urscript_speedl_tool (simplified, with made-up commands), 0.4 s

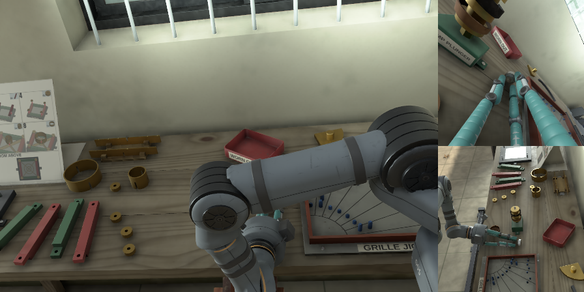R 24 779 777, 18 24 95, 5 -97 23, 27. Camera 1626, -8 60 79, 99 13 0

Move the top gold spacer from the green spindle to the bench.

speedl(in_tool([-0.002, 0.009, -0.008, 0.00, 0.00, 0.00]), a=5)
rq_move(139)
